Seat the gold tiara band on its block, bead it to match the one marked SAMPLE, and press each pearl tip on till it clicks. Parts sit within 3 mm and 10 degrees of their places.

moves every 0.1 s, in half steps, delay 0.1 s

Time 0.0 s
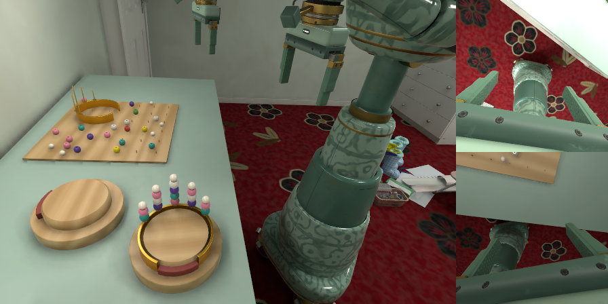C535 R484555475500600500455500589110e531479527 L541549379499600501455499590110e612512380

hold
B501499503
B505496509
R500500500 B509492518
B513488527
L496500501 B517485535
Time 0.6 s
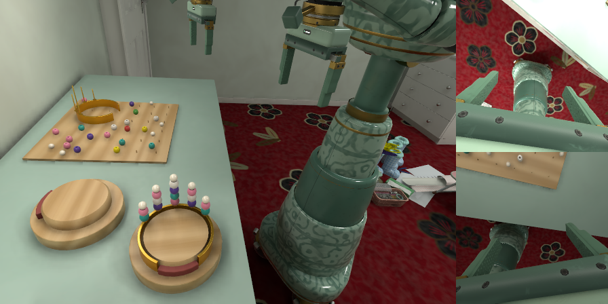C535 R480555471499600500451500587110e525479525 L541549377499600501452499588110e611512381

B521482542
B524479548
B527477553
B529476556
B529475558
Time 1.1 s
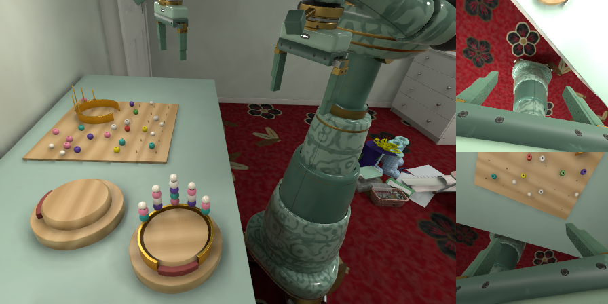C535 R460555448500600499436500577110e497479511 L536549367499600500437499578110e606512383

B529475559
B529476556
B527477553
B524480548
B522482544
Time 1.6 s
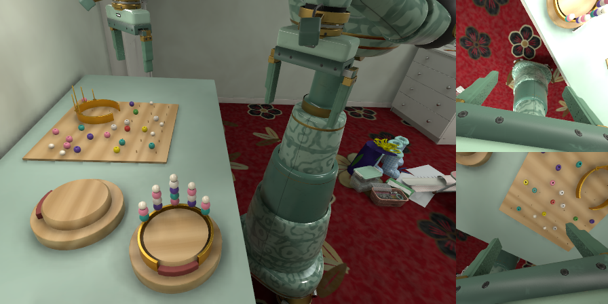C535 R442555417500600500421500562110e465479486 L534549353499600500422499562110e599512384

B518484536
B514487528
B510492520
B505496511
hold
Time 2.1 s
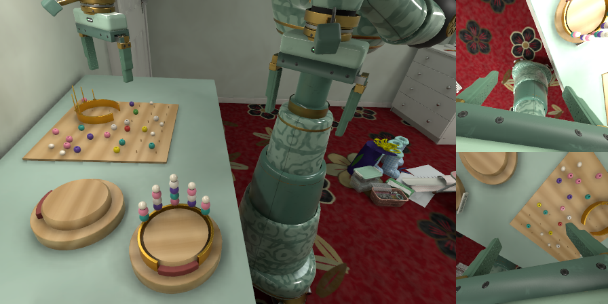C535 R436555399500600500415500553110e449479468 L534549346499600500415499553110e594512384

hold
hold
hold
hold
hold
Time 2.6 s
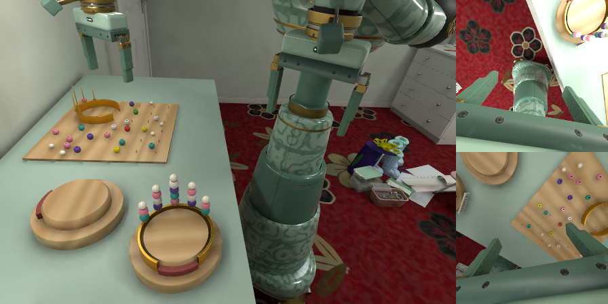C535 R436555399500600499415500552110e448479467 L535549346499600500415499553110e594512384

hold
hold
hold
hold
R495502507500504500475 L515504503
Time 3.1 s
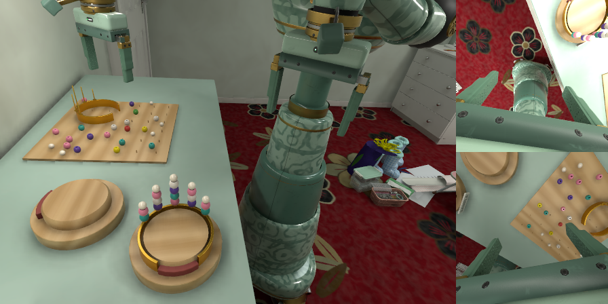C535 R436555399500600499415500552110e448479467 L535549346499600500415499553110e594512384

R489508516500510500500 L536508506498500500500
R479514528500520500500 L563514511496500503500
R471518538500528500500 L586520514494500503500
R464522545500530500500 L599524516494500503500
R460524548500532500500 L603526517496500503500
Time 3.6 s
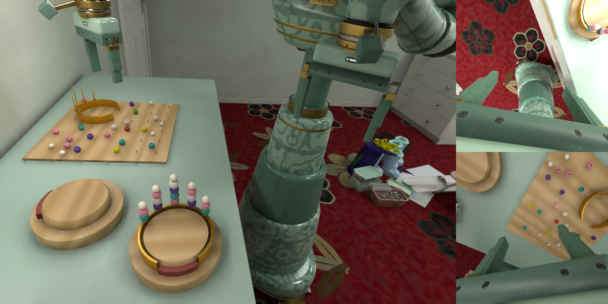C535 R430559405500600500425500566085e448478470 L550553349497600497415499553110e607517389

R461526550500534502500 L605528517496500503500
R459526550500536502500 L605528517494500501500e624494520
R461526550500536500500 L605526517494500501500e624482520
R461524550500534500500 L605526517494500503500
R459526550500534502500 L603526517494500503500
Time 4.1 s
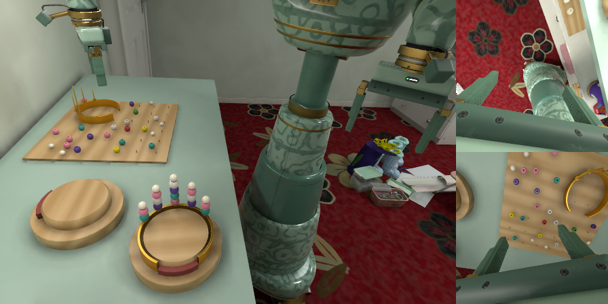C535 R419567419500600500451500587085e448479476 L579560354494599492415500553110e639517396

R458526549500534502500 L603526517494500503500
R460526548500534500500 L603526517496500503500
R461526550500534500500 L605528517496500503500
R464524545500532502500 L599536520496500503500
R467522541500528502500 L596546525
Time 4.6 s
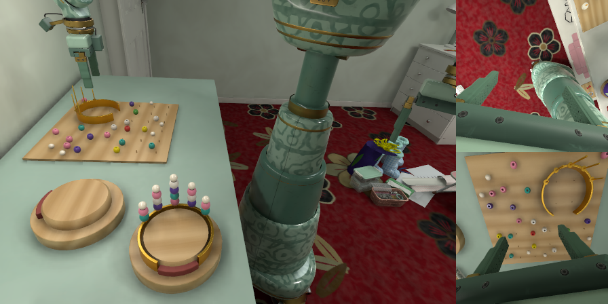C535 R407574432501600500482500598085e450481477 L608568359491599487415500553110e670502404

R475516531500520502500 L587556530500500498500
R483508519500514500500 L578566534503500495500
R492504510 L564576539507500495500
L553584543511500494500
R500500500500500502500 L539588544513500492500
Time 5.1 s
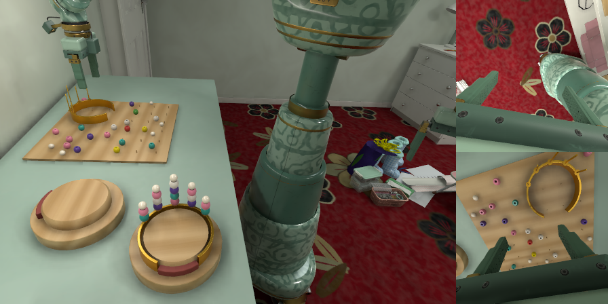C535 R402577438501600500497500600085e451483474 L629587369494599491415500553110e680492411

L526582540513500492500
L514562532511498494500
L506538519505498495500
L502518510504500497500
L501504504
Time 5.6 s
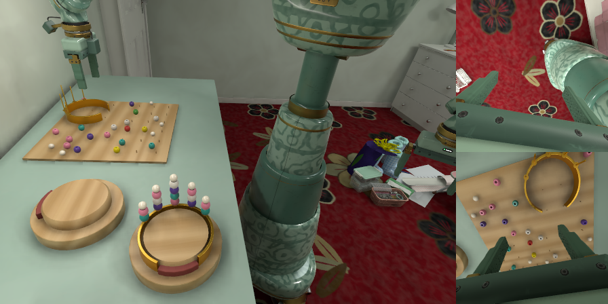C535 R402577438500600500497500600085e451483475 L634604377500600500415500553110e674498411

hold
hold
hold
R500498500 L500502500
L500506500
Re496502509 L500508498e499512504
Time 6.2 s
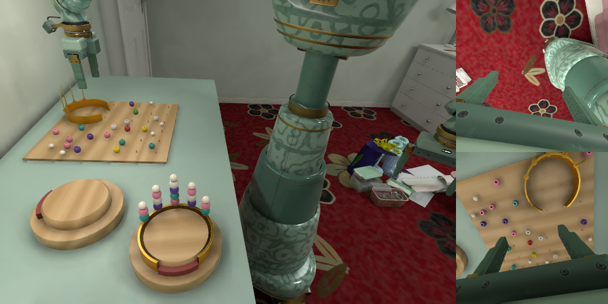C535 R402577438500600500497500600085e451483475 L634605377500600500415500553110e673499411

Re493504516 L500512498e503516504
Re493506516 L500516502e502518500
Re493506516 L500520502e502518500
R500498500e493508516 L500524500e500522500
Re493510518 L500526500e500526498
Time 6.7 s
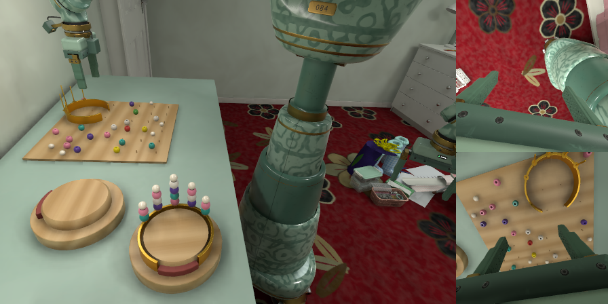C535 R402577438500600500497500600085e449484478 L634609377500600500415500553110e673503411

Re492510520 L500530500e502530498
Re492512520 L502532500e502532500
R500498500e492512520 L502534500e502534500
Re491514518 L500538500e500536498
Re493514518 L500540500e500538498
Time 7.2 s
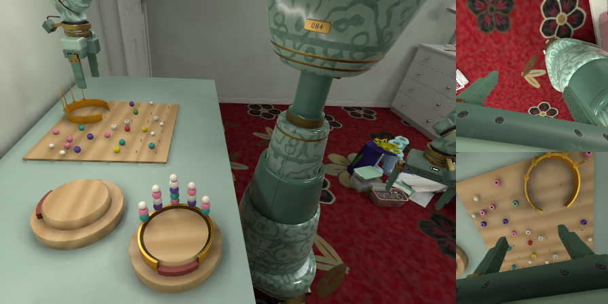C535 R402577438500600500497500600085e447487483 L634619377500600500415500553110e674512411

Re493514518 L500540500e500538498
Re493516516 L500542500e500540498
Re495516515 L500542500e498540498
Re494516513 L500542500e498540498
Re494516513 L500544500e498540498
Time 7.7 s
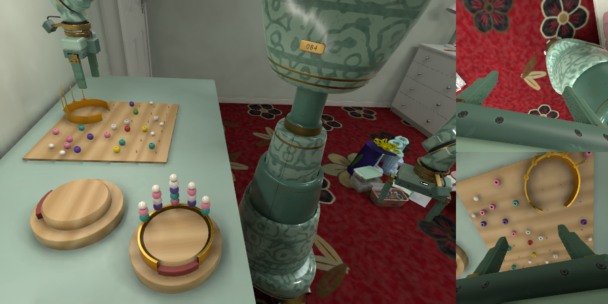C535 R402577438500600500497500600085e445491488 L634631377500600500415500553110e673523410

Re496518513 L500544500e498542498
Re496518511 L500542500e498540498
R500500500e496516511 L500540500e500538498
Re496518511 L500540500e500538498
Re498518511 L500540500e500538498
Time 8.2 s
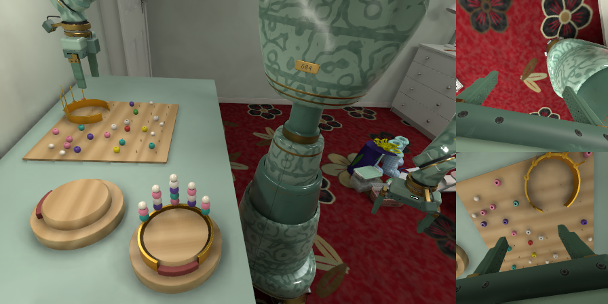C535 R402577438500600500497500600085e444495492 L634643377500600500415500553110e672534410

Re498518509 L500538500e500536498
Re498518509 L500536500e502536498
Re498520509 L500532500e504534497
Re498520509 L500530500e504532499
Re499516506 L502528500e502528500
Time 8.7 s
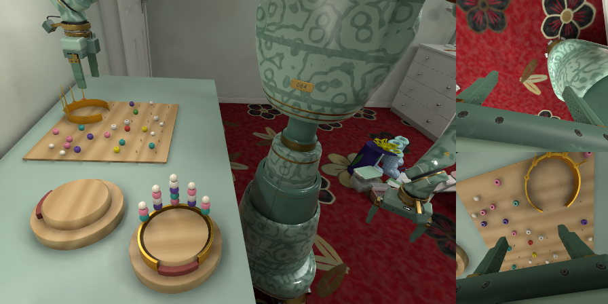C535 R402577438500600500497500600085e443501494 L634653377500600500415500553110e673544409

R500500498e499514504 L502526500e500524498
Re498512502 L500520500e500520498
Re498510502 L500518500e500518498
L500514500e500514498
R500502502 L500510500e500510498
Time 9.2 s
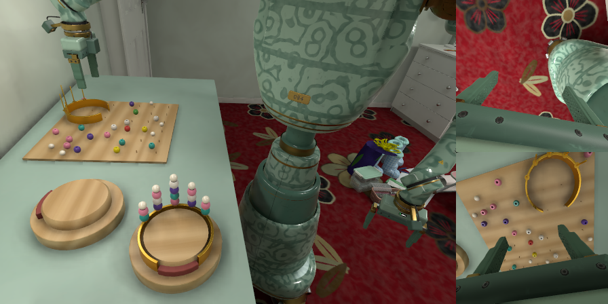C535 R402577438500600500497500600085e443504496 L634659377500600500415500553110e673551409

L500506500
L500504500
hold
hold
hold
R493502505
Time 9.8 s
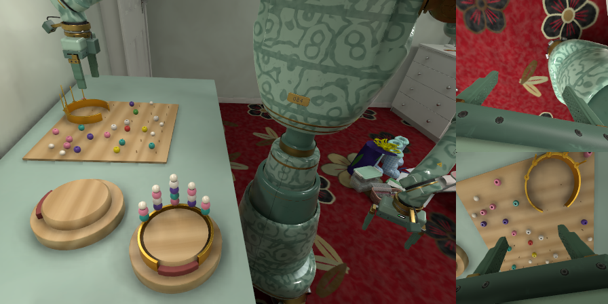C535 R402577438500600500497500600085e443505496 L634660377500600500415500553110e673552409

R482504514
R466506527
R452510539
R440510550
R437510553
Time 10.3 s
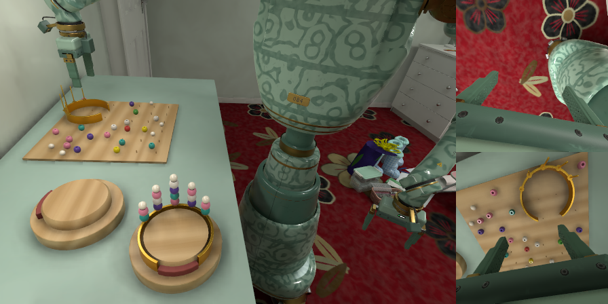C535 R395579444500600500497500600085e443506495 L634660377500600500415500553110e673552409

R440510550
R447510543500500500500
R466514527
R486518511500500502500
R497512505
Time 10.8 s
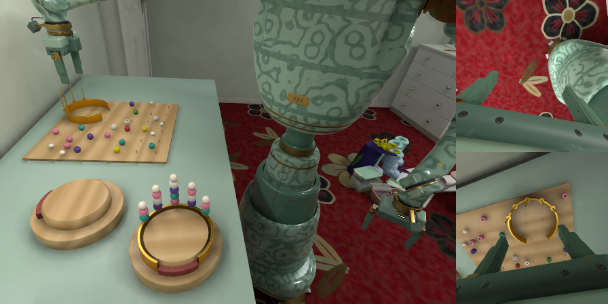C535 R380582455501600500497500600085e441511490 L634660377500600500415500553110e673552409

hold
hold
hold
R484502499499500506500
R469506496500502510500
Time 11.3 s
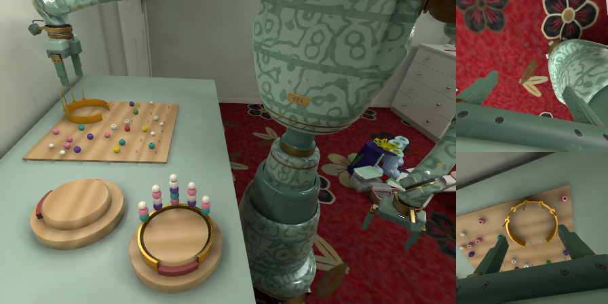C535 R380584456500600500497500600085e441511490 L634660377500600500415500553110e673552409

R462518493501502514500
R460532493501502514500
R475548497500502510500
R491562498
R500568500
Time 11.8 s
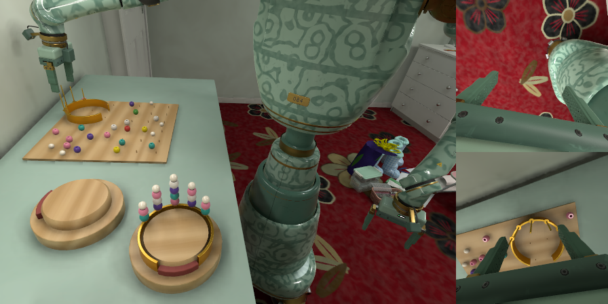C535 R371591455490600500498500600085e441518483 L634660377500600500415500553110e673552409

R500564500
R500546500
R502524500
R500510500
R500502500
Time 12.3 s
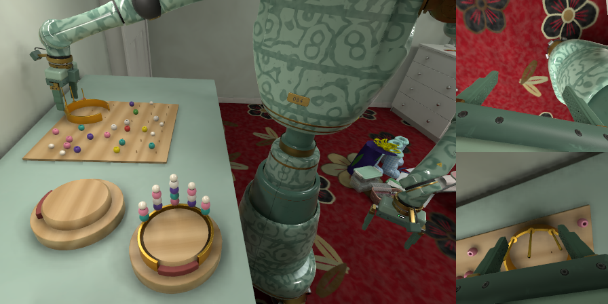C535 R371605454489599500498500600085e442525475 L634660377500600500415500553110e673552409

hold
hold
hold
R500500500500500500460
R500500500500500500460
R500500500500500500460
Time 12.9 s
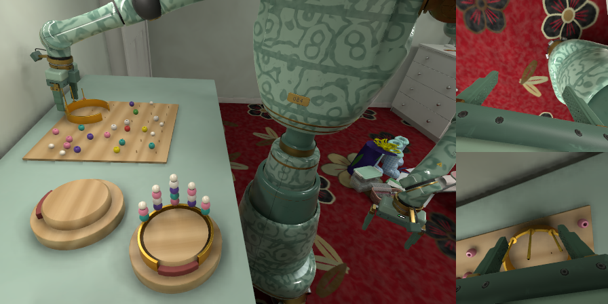C535 R371605455489599500498500600076e442526475 L634660377500600500415500553110e673552409

R500500500500500500490
R500500500500500500490
R500500500500500500490
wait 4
R500484500
R502466500
R505444495500496500500
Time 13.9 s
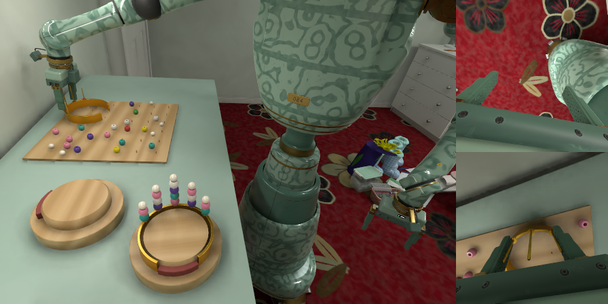C535 R371604454489599500498500600070e442525475 L634660377500600500415500553110e673552409

R508432488500490498500
R516448475500478498500
R523474461500468500500
R528490456500464500500
R531494458500464498500
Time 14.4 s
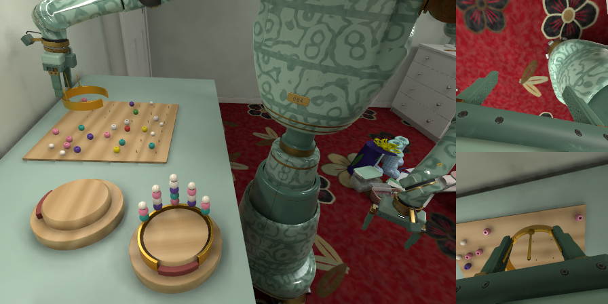C535 R374591449489599499482500598070e441518484 L634660377500600500415500553110e673552409

R530494456500462498500
R528494456500462498500
R528496456500462500500
R528496456498464500500
R530494456498462498500
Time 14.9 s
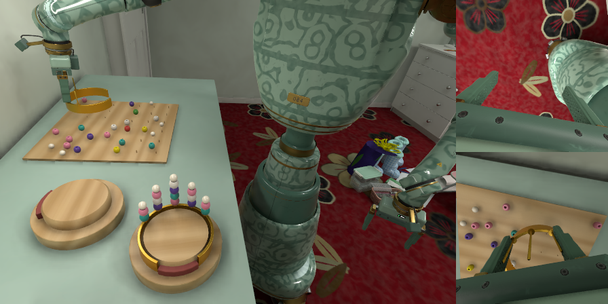C535 R382590437490599495449499586070e441517485 L634660377500600500415500553110e673552409

R530494456500462498500
R528496454500464500500
R528496454500464500500
R529494458500462498500
R531494458500462498500
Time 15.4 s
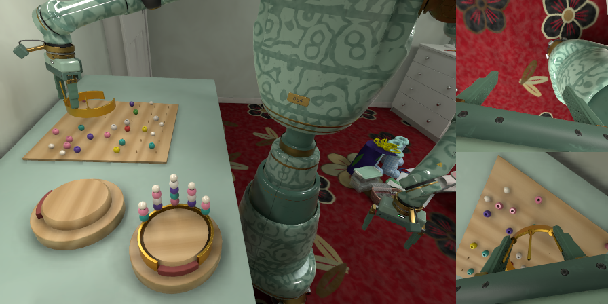C535 R391589425493599492422500562070e441519483 L634660377500600500415500553110e673552409

R530496456500464500500
R528496456500464500500
R530496456500464500500
R531494458500464500500
R529494458500462500500
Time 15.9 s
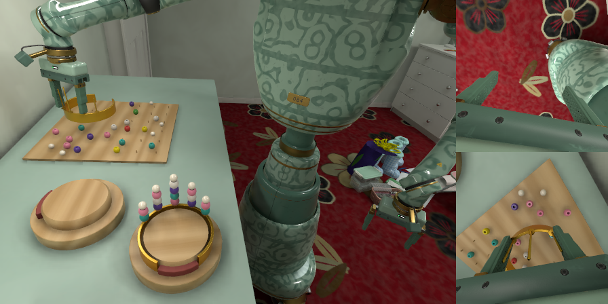C535 R399588412497599490405500530070e441522478 L634660377500600500415500553110e673552409

R528496456500462500500
R530496456500464500500
R531496458500464500500
R531498458500462498500
R529500458500464498500
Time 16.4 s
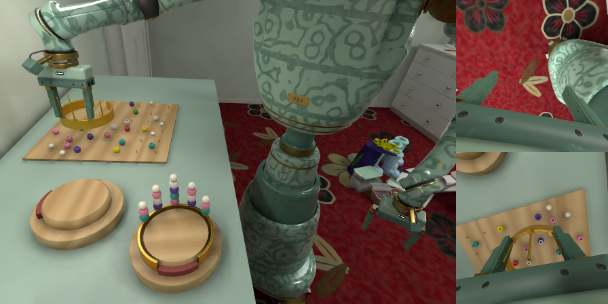C535 R408587401500599489400500495070e441525470 L634660377500600500415500553110e673552409

R529500458500464500500e500504467
R528500456500462500500
R531500458500462500500
R531500458500464500500
R529500458500464500500
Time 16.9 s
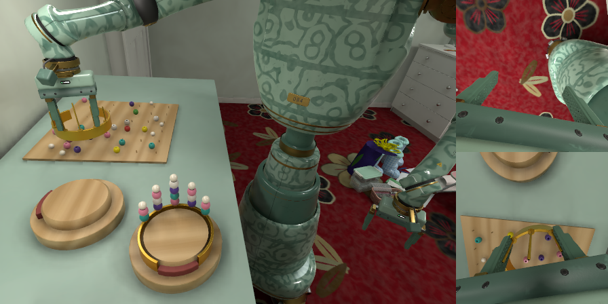C535 R416587389505599490409500459070e442528460 L634660377500600500415500553110e673552409

R531500458500464500500
R529500458498464500500
R529498458498462500500
R529500458500464500500
R529500458500464502500
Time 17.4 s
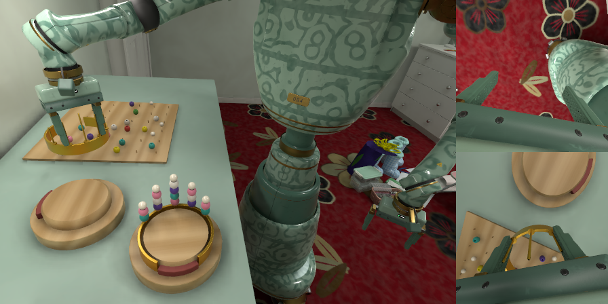C535 R424587377508599492429500429070e444530449 L634660377500600500415500553110e673552409

R531500458500464502500
R529500460500462500500
R529498458500462500500
R529500458500464500500
R529500458498464500500
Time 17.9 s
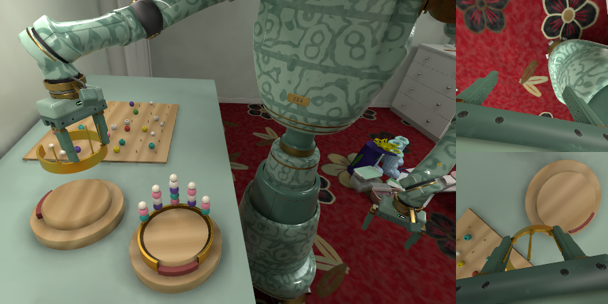C535 R432587365510599496459500409070e449531437 L634660377500600500415500553110e673552409

R529500458498464500500
R529498458500464500500
R529498458500464500500
R527502460500464500500
R526506465498468502500
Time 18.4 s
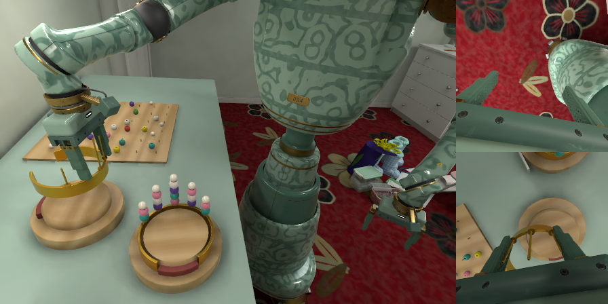C535 R440588353511599499493500400070e456530423 L634660377500600500415500553110e673552409

R518516476498478502500
R508520488500488500500
R503514495
hold
R500500500
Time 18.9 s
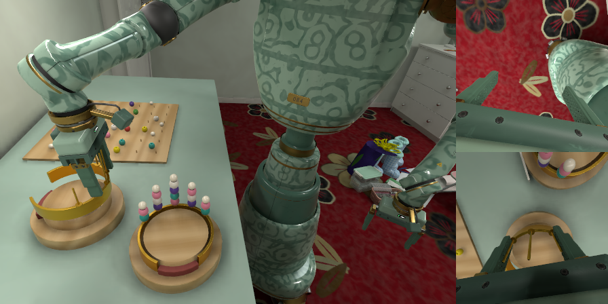C535 R444591348511599501512500401070e462529415 L634660377500600500415500553110e673552409

hold
hold
R500492502
R501488504
R501496506
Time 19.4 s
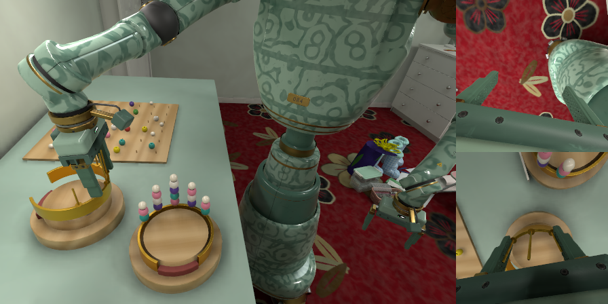C535 R444591348511599501511500401070e462529416 L634660377500600500415500553110e673552409

R501508504
R500508502
hold
hold
hold
hold
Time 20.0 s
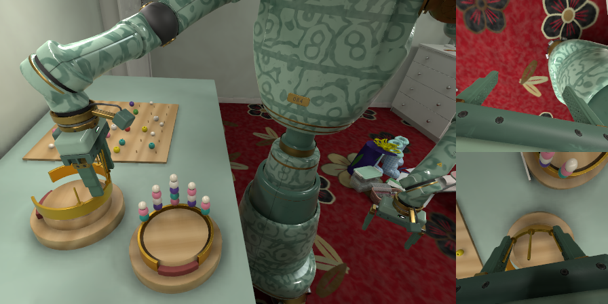C535 R445592348511599501511500401070e461530416 L634660377500600500415500553110e673552409

R498492502
R498488502
R498496502
R500506502
hold
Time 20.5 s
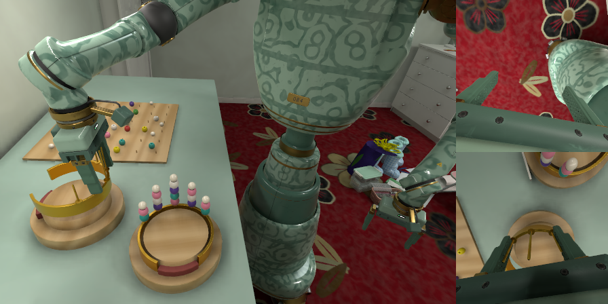C535 R444591349511599501511500401070e461529417 L634660377500600500415500553110e673552409

R500502500
hold
hold
R500494502
R500490502500498502500
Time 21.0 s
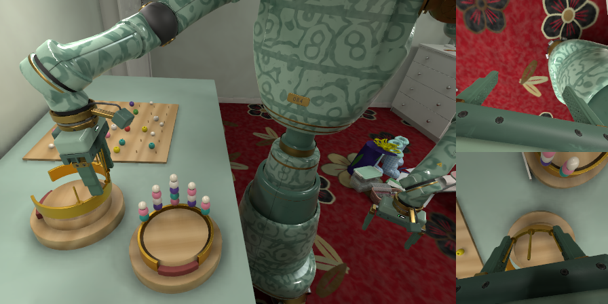C535 R444591349511599501511500401070e461530417 L634660377500600500415500553110e673552409

R502496502
R502506500
hold
R500502500498500500500
hold
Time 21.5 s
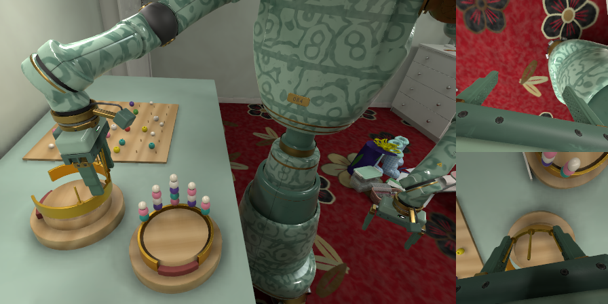C535 R445591349510599501512500401070e461530417 L634660377500600500415500553110e673552409

hold
R501504496502502500500
R504510489
R502512491
R502516498
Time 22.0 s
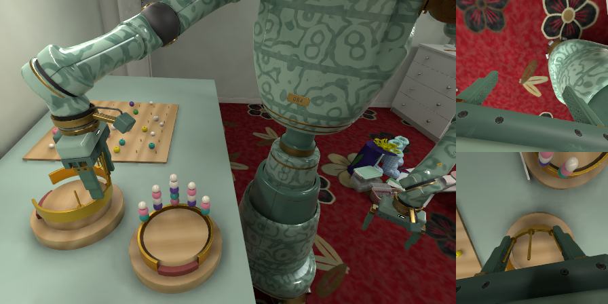C535 R445593348510599502511500401070e462530415 L634660377500600500415500553110e673552409

R500518502
R500518500
R500518500
R500518500
R500514502
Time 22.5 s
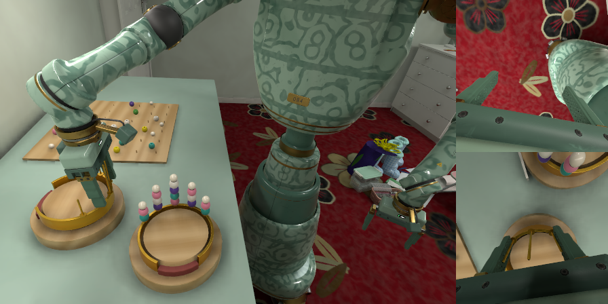C535 R445598347510599501511500401070e465531413 L634660377500600500415500553110e673552409

R500510500
hold
hold
hold
R500504502502500500515
hold
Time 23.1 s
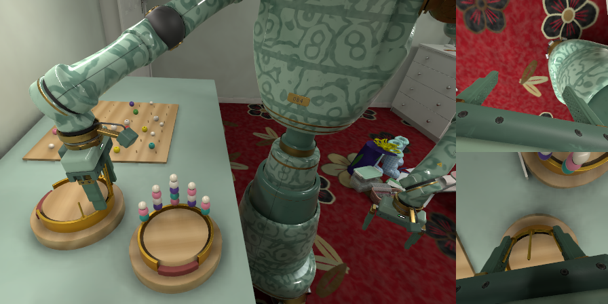C535 R445600347510600501511500401070e466531413 L634660377500600500415500553110e673552409

hold
hold
R500488500
R500476500
R500454500
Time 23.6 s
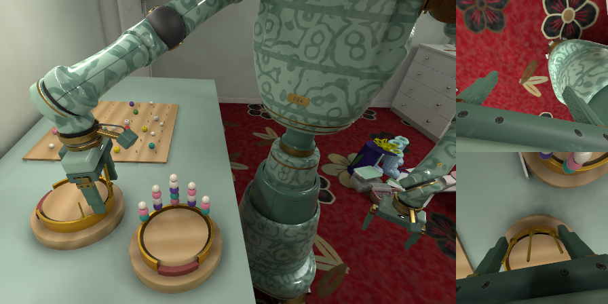C535 R445600347510599502511500401085e466531413 L634660377500600500415500553110e673552409

R500424500
R500416508500506498500
R497430519499518496500
R495454529501528496500e463490542
R493478536501534496500
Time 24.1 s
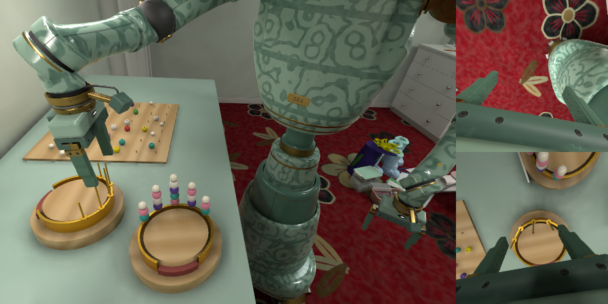C535 R445582349511599500505499400085e458528419 L634660377500600500415500553110e673552409

R493494538501538496500
R495500538501538494500
R493498536499536494500
R493498536499536496500
R493498536499538496460
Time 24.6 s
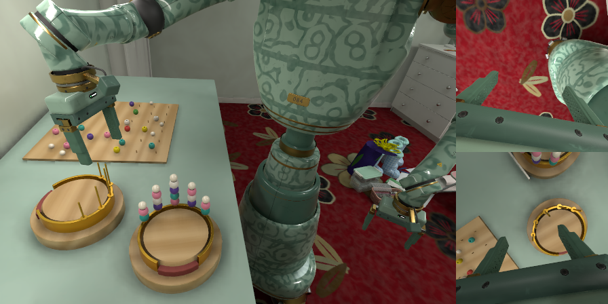C535 R443579359514599495471500404085e450529432 L634660377500600500415500553110e673552409

R493498536499536496460
R493498536497536496460
R493498536497536496482
R493498536499536496500
R492498534497536496500
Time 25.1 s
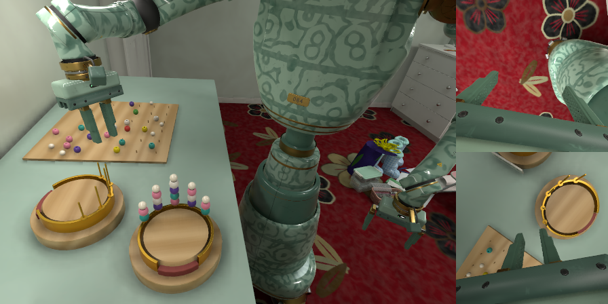C535 R440579369514598488439499421027e445529447 L634660377500600500415500553110e673552409

R493500536497536496500
R493498536497536496500
R491502536497536496500
R491508536497536496500
R490514534496536499500
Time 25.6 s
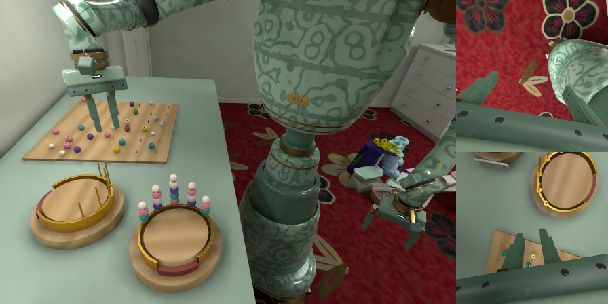C535 R438579379512598481415500447027e442528461 L634660377500600500415500553110e673552409

R490520534496536499500
R491524536496536499500
R491524536496536499500
R491524536496536499500
R491524536498536498500
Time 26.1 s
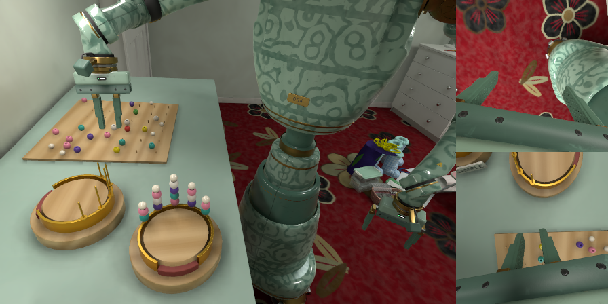C535 R435585388505596474402500480027e442527474 L634660377500600500415500553110e673552409

R491524536498536500500
R489524537496536501500
R489524537496536501500
R489524539496536501500
R491524538496536501500
